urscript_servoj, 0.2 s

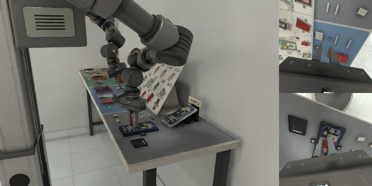R joints 61 -7 -110 92 -75 -29 156, 313 29 40, 1 0 -100, -57 82 0, 15. L joints 74 58 -121 136 -55 -57 -114, 338 348 133, 35 5 -94, -94 1 -35, 22. Torso joints 937. Base. Camera 106 -773 430, 27 92 -29, 96 -28 0
servoj([1.0717, -0.1269, -1.9231, 1.6067, -1.3083, -0.5111, 2.7149]) # right
rq_move(221) # right
servoj([1.2976, 1.0124, -2.1202, 2.3794, -0.9604, -0.9972, -1.9893]) # left
rq_move(204) # left
set_torso([0.937])
set_base([0.000, 0.000, 0.0000])

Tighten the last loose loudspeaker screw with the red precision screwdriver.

servoj([1.0947, -0.1359, -1.9494, 1.6169, -1.2875, -0.4908, 2.7125]) # right
rq_move(254) # right
servoj([1.2996, 1.0122, -2.1208, 2.3807, -0.9629, -0.9965, -1.9862]) # left
set_base([0.000, 0.000, 0.0003])
